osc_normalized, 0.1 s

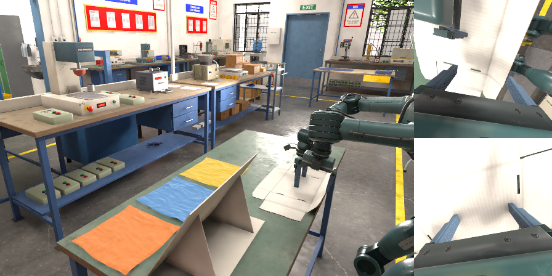R 472 -65 15, 0 0 -100, -1 -100 0, 110. L 397 65 79, 10 0 -99, -99 1 -10, 110. Base. Camera 214 1141 621, 50 -80 -33, -84 -54 1

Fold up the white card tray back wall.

[0.000, 0.000, 0.000, 0.000, 0.000, 0.000, -1.00, -0.010, 0.000, -0.044, 0.000, -0.005, 0.001, -1.00, 0.000, 0.000, 0.000]
